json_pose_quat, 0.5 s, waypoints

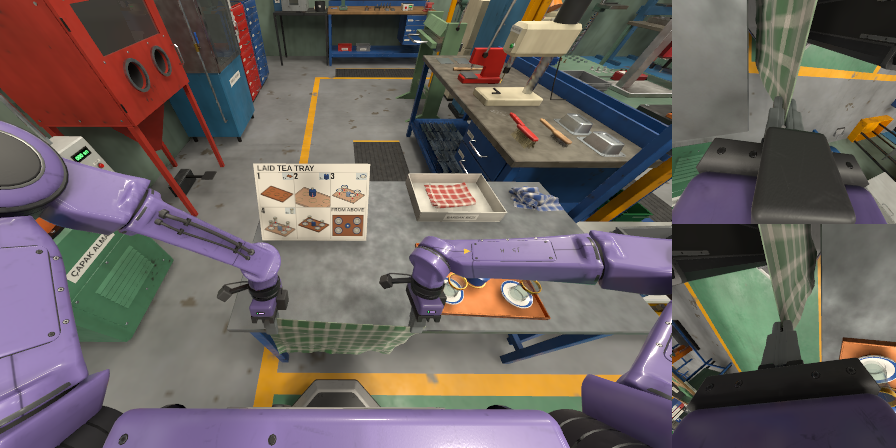R 292 -199 948, -37 1 -93, 93 -1 -37, 2. L 293 161 937, -37 0 -93, -93 1 37, 6. Base. Head 0 50. Camera 127 0 1541, 64 0 -77, 0 -100 0
{"right": {"position": [0.292, -0.199, 0.948], "rotation": [0.136, -0.696, -0.692, 0.133], "gripper": 0.002}, "left": {"position": [0.293, 0.161, 0.937], "rotation": [0.133, 0.693, -0.697, -0.132], "gripper": 0.006}, "base": [0.000, 0.000, 0.000], "head": [0.002, 0.872]}

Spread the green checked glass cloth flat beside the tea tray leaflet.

{"right": {"position": [0.371, -0.199, 0.920], "rotation": [0.127, -0.698, -0.693, 0.127], "gripper": 0.005}, "left": {"position": [0.367, 0.161, 0.910], "rotation": [0.127, 0.693, -0.698, -0.126], "gripper": 0.000}}
